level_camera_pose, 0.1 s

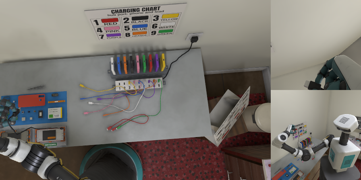R -378 653 36, 93 36 5, 22 -66 72, 4, tips 18 34 106, 18 61 108, 7 45 65, -10 42 58, -22 41 53. Base. Camera 2091, -1 99 17, 100 1 0
R405663259593536505522434572004t500500500i500500500m500500500r500500500l500500500 B500500500

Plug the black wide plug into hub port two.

R408663259593537505523434572000t500503499i500497499 B506506506
